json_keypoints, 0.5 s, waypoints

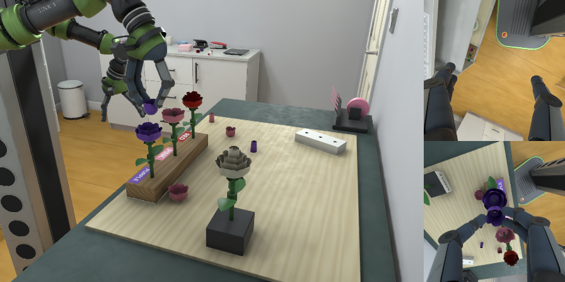R 341 -249 1084, 0 0 -100, -87 50 0, 26, tips 0 -22 145, 12 21 146, -12 21 146. L 140 221 868, 15 0 -99, -99 0 -15, 126, tips 0 75 145, 12 -74 147, -12 -74 147. Base. Camera 481 -948 1308, -1 91 -42, 100 1 0
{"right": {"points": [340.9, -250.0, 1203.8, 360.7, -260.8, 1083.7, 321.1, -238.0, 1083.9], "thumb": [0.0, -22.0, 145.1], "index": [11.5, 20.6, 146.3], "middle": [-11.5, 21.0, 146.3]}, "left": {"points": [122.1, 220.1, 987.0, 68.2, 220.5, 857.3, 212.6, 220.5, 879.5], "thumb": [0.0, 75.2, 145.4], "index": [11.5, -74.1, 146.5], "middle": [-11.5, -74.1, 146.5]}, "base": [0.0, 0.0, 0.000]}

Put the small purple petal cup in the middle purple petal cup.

{"right": {"points": [341.2, -250.4, 1201.2, 354.8, -258.0, 1081.2, 327.9, -242.4, 1081.2], "thumb": [0.0, -18.8, 144.1], "index": [11.5, 17.8, 145.4], "middle": [-11.5, 18.5, 145.6]}, "left": {"points": [122.3, 220.0, 987.0, 68.3, 220.3, 857.3, 212.7, 220.4, 879.5]}, "base": [0.0, -0.1, 0.000]}
